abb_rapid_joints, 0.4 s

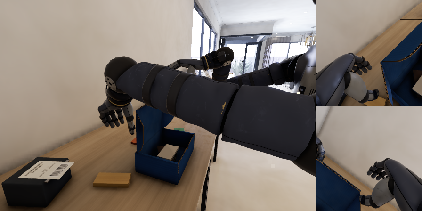R joints 65 20 -54 119 12 -92 60, 578 -15 1146, 54 14 -83, 83 6 55, 54, tips 15 13 125, 21 82 125, 4 82 125, -12 82 121, -28 84 109. L joints 77 43 -65 67 100 -60 -12, 684 222 1035, -4 -31 -95, -84 53 -13, 54, tips 15 -13 124, 21 -81 126, 4 -81 125, -13 -82 121, -27 -84 109. Torso joints 701. Base. Camera 456 640 1228, 27 -93 -26, -96 -28 0
T_ROB_R: MoveAbsJ [65.4,20.0,-54.2,118.9,12.0,-92.3,60.4], vmax, fine, tool0;
T_ROB_R: g_MoveTo 54.1;
T_ROB_R: Set_thumb [15.1,12.5,124.6];
T_ROB_R: Set_index [20.8,81.6,125.1];
T_ROB_R: Set_middle [3.8,81.6,124.9];
T_ROB_R: Set_ring [-12.5,82.0,121.5];
T_ROB_R: Set_little [-27.5,83.7,109.1];
T_ROB_L: MoveAbsJ [76.9,43.1,-65.3,66.9,99.8,-59.6,-11.9], vmax, fine, tool0;
T_ROB_L: g_MoveTo 53.5;
T_ROB_L: Set_thumb [14.6,-12.6,124.2];
T_ROB_L: Set_index [21.4,-80.9,125.8];
T_ROB_L: Set_middle [3.9,-81.2,125.4];
T_ROB_L: Set_ring [-13.0,-81.6,121.1];
T_ROB_L: Set_little [-27.4,-83.7,109.2];
Set_torso [701.4];
Set_base [0.0,0.0,0.0];

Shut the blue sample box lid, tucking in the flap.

T_ROB_R: MoveAbsJ [63.5,27.4,-44.0,111.1,36.5,-83.4,49.3], vmax, fine, tool0;
T_ROB_R: Set_thumb [15.2,12.6,124.6];
T_ROB_R: Set_index [20.7,82.1,125.3];
T_ROB_R: Set_ring [-12.4,81.8,121.9];
T_ROB_L: MoveAbsJ [76.9,43.0,-65.3,66.8,99.8,-59.7,-12.0], vmax, fine, tool0;
T_ROB_L: g_MoveTo 53.1;
T_ROB_L: Set_thumb [14.6,-12.7,124.2];
T_ROB_L: Set_middle [4.1,-81.8,125.4];
T_ROB_L: Set_little [-27.3,-83.8,109.2];
